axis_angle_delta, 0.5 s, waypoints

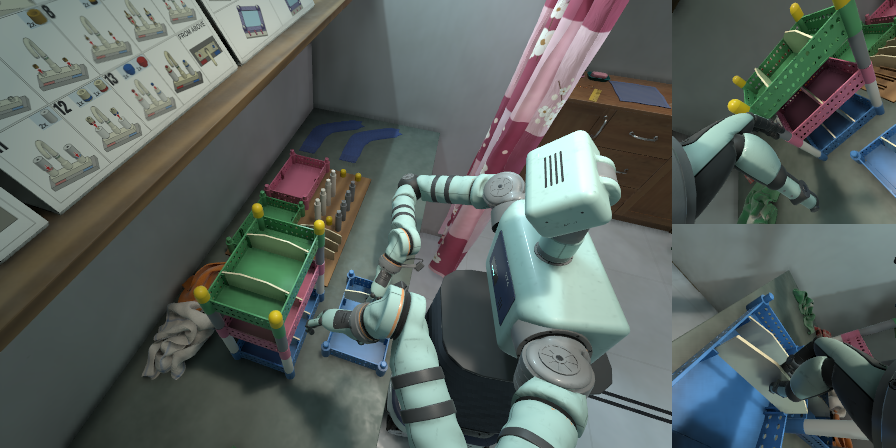R 398 5 88, 26 -1 -97, 28 96 7, 0, tips 12 31 105, 20 42 106, 5 45 105. L 469 212 304, 0 -1 -100, -100 8 0, 81, tips 13 10 103, 20 -89 104, 6 -90 105. Base. Camera 444 461 935, 9 -64 -76, -98 -18 3

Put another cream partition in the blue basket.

right position: 0.0 0.0 -0.9; thumb: 0.3 1.2 -0.4; index: -0.1 -0.3 -0.2; middle: 0.0 -0.4 -0.2
left position: 0.0 0.0 0.0; thumb: 0.0 0.0 0.0; index: 0.0 0.0 0.0; middle: 0.0 0.0 0.0
